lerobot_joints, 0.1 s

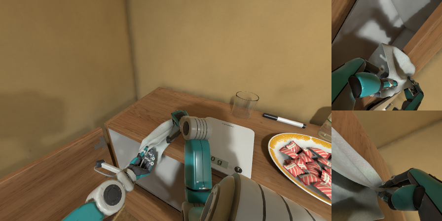R joints 17 12 60 120 16 -70 -24, 279 -454 817, 27 -42 -87, 73 -50 47, 0, tips 9 31 80, 13 36 83, 2 36 83, -8 30 80, -18 32 72. L joints 77 -21 -106 59 128 -1 128, 297 -301 819, 7 -94 34, -2 34 94, 0, tips 10 -29 83, 14 -35 83, 3 -30 83, -8 -28 80, -18 -30 72. Torso joints 235. Head -60 33. Camera 105 -80 1144, 42 -72 -55, -87 -50 0
{"right_j1.pos": 16.8, "right_j2.pos": 11.9, "right_j3.pos": 60.0, "right_j4.pos": 119.8, "right_j5.pos": 15.6, "right_j6.pos": -70.0, "right_j7.pos": -24.5, "right_grip.pos": 0, "right_thumb_x.pos": 9.0, "right_thumb_y.pos": 31.3, "right_thumb_z.pos": 80.0, "right_index_x.pos": 13.4, "right_index_y.pos": 35.8, "right_index_z.pos": 82.7, "right_middle_x.pos": 2.2, "right_middle_y.pos": 35.7, "right_middle_z.pos": 82.5, "right_ring_x.pos": -8.2, "right_ring_y.pos": 30.2, "right_ring_z.pos": 80.5, "right_little_x.pos": -17.8, "right_little_y.pos": 31.9, "right_little_z.pos": 72.2, "left_j1.pos": 76.6, "left_j2.pos": -21.0, "left_j3.pos": -105.7, "left_j4.pos": 59.4, "left_j5.pos": 127.7, "left_j6.pos": -0.6, "left_j7.pos": 127.7, "left_grip.pos": 0, "left_thumb_x.pos": 10.2, "left_thumb_y.pos": -29.1, "left_thumb_z.pos": 82.8, "left_index_x.pos": 14.3, "left_index_y.pos": -34.6, "left_index_z.pos": 83.3, "left_middle_x.pos": 2.9, "left_middle_y.pos": -29.9, "left_middle_z.pos": 83.5, "left_ring_x.pos": -8.0, "left_ring_y.pos": -27.9, "left_ring_z.pos": 80.5, "left_little_x.pos": -17.6, "left_little_y.pos": -29.9, "left_little_z.pos": 72.2, "t1.pos": 235.1, "pan.pos": -60.0, "tilt.pos": 33.0}

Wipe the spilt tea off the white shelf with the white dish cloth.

{"right_j1.pos": 17.1, "right_j2.pos": 10.9, "right_j3.pos": 60.6, "right_j4.pos": 119.2, "right_j5.pos": 15.6, "right_j6.pos": -68.9, "right_j7.pos": -25.8, "right_grip.pos": 0, "right_thumb_x.pos": 11.6, "right_thumb_y.pos": 42.0, "right_thumb_z.pos": 74.7, "right_index_x.pos": 13.1, "right_index_y.pos": 26.5, "right_index_z.pos": 78.4, "right_middle_x.pos": 3.2, "right_middle_y.pos": 31.9, "right_middle_z.pos": 80.7, "right_ring_x.pos": -8.2, "right_ring_y.pos": 30.6, "right_ring_z.pos": 80.5, "right_little_x.pos": -18.2, "right_little_y.pos": 32.4, "right_little_z.pos": 72.2, "left_j1.pos": 75.7, "left_j2.pos": -20.5, "left_j3.pos": -105.1, "left_j4.pos": 60.0, "left_j5.pos": 126.9, "left_j6.pos": -1.3, "left_j7.pos": 126.9, "left_grip.pos": 0, "left_thumb_x.pos": 12.2, "left_thumb_y.pos": -51.4, "left_thumb_z.pos": 72.4, "left_index_x.pos": 12.6, "left_index_y.pos": -21.2, "left_index_z.pos": 77.9, "left_middle_x.pos": 3.2, "left_middle_y.pos": -23.0, "left_middle_z.pos": 80.1, "left_ring_x.pos": -8.0, "left_ring_y.pos": -28.5, "left_ring_z.pos": 80.4, "left_little_x.pos": -17.8, "left_little_y.pos": -30.6, "left_little_z.pos": 72.1, "t1.pos": 234.9, "pan.pos": -59.9, "tilt.pos": 33.1}
